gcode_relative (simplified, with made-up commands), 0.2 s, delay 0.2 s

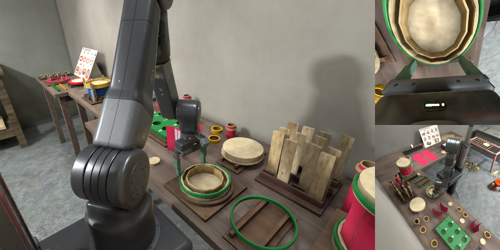R 392 128 897, 0 -1 -100, -100 7 0, 110. Base. Camera -60 -371 1401, 59 67 -44, 74 -67 -2

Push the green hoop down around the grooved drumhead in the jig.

G91 G1 X-0.8 Y-7.9 Z12.5
